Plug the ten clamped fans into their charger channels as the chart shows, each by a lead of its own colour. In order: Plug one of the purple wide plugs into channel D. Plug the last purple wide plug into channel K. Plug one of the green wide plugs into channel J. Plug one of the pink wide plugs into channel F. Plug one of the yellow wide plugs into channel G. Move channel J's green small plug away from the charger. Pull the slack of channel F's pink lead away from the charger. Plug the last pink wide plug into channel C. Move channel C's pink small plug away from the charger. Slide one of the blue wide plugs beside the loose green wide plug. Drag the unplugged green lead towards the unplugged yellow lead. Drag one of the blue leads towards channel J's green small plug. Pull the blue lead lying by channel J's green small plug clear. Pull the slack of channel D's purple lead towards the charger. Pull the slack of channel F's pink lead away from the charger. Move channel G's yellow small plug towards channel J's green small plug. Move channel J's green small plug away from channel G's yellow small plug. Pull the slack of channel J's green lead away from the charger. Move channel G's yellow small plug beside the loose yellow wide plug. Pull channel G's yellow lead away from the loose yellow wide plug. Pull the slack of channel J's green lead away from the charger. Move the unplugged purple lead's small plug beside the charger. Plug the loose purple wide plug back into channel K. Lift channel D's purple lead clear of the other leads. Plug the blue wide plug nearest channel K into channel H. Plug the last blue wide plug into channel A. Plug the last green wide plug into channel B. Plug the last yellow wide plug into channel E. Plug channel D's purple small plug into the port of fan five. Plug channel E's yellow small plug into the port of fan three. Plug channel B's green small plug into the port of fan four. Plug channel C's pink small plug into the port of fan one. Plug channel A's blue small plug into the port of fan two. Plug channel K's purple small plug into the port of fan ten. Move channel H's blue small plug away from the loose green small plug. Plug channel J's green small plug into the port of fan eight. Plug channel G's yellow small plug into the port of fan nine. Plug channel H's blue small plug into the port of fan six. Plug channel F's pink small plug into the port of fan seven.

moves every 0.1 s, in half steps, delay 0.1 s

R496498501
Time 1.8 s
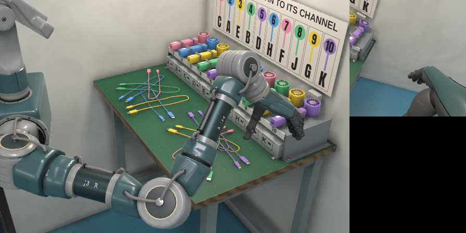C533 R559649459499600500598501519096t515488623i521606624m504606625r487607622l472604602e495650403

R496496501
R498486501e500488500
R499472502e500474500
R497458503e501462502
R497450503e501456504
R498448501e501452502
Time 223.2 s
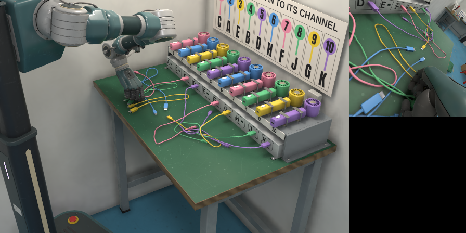C533 R459723621495600505569508428012t517528607i518566608m507543574r490540565l478539559e488630586

R498480501
R499466511500510500500
R502456527500522500500i500499500
R504460541500538500500
R508474548499550498500
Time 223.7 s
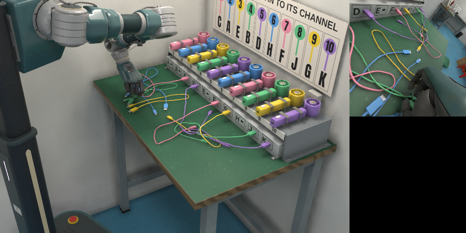C533 R460716624495600506561508421012t517528607i518566608m507543574r490540566l478539559e489627586

R510488547499558498500
R509496543501560498500
R508500541502560499500
R508502541502558499500
R509502543499558498500
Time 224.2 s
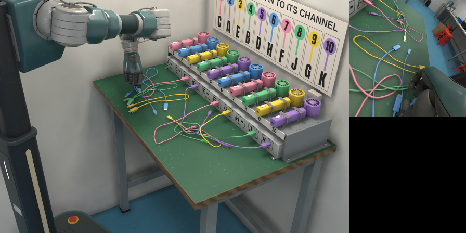C533 R463714636500600507515507401011t517528607i518565608m507543574r490540566l478539559e484630590

R508502541499558498500
R508500541501560498500
R510500541501560498500
R511500543499558498500
R511500543499558498500
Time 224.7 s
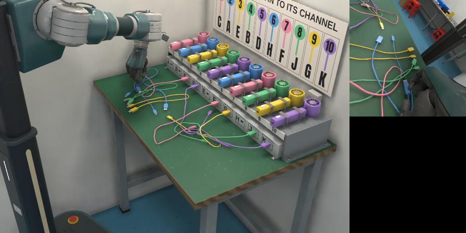C533 R466714647505600505463507407011t517528607i518565608m507543574r490540566l478539559e477634594

R507500529501544498500
R502500512502522499500
hold
hold
hold
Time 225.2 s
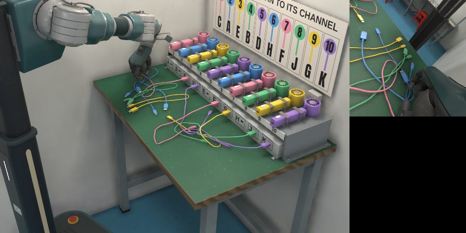C533 R468715652506600504441507420011t517528607i518565608m507543574r490540566l478539559e470636598

hold
hold
R499498498
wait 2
R498498499499496498500
R499494498499476496500
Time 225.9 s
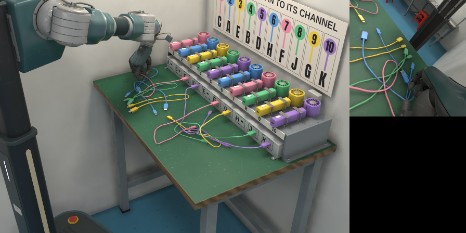C533 R468714652506600504441507420011t517528607i518565608m507543574r490540566l478539559e471636598

R501492498498454492500
R503492497497440490500e483496512
R503492495497438490500e492502507
R503492495497438490500e499504498
R506492498498440488500e505502494
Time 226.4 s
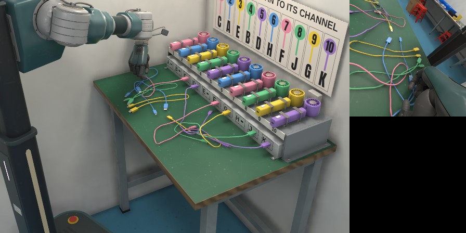C533 R469713652511599506481508402011t517528607i518565608m507543574r490540566l478539559e468634600

R505494503500440485500e506506492
R506498506504440484500e510510493
R505500511504440484500e510514486
R508500512506440484500e514512485
R507500515507442483500
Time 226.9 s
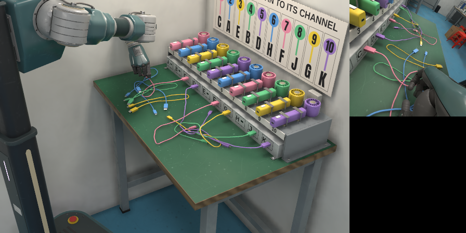C533 R472712654517597515535508407011t517528607i518565608m507543574r490540566l478539559e472636597

R507502517510442484500
R507502523510440486500
R509504529509440489500
R508508541508440491500
R509510552506444494500
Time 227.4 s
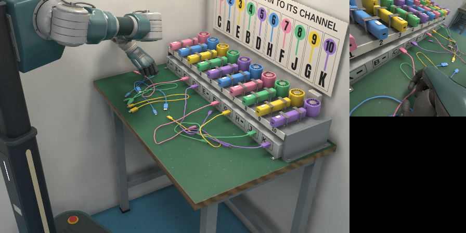C533 R474713661516593532578508439011t517528607i518565608m507543574r490540566l478539559e477634594

R505506538505462496500
hold
hold
hold
R506512506500500500500
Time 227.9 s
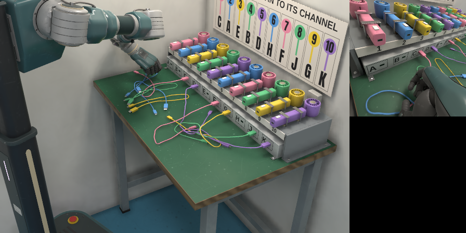C533 R475714667510592538590508458011t517528607i518565608m507543574r490540566l478539559e479632594

R515524514
R517530516
R516528512498500499500
R510524505
R503522503
